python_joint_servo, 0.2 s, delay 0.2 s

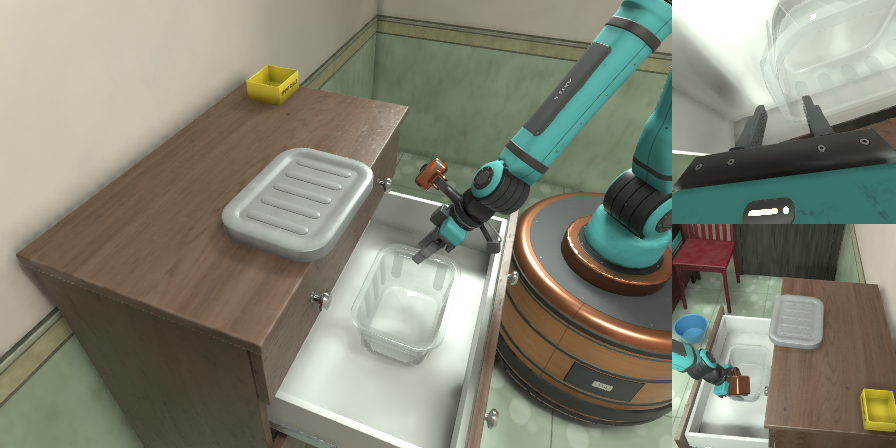R joints 2 7 139 -74 17 115, 625 -84 114, 46 -29 -84, 70 70 14, 50. Camera 1082 500 816, -30 -69 -66, -92 39 1
arm.servo_j([0.041, 0.115, 2.430, -1.298, 0.289, 2.005])
arm.gripper.move(0.050)

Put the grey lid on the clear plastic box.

arm.servo_j([0.030, -0.015, 2.334, -0.756, 0.440, 1.439])
